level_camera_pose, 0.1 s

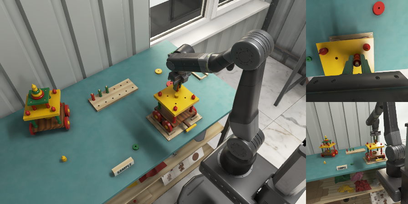R 126 923 896, -6 100 8, 79 0 61, 18. Base. Camera 1131, 0 76 65, 100 0 0
R531731474494600508579500561018 B500500500

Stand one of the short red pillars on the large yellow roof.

R532731474494599508580500561030
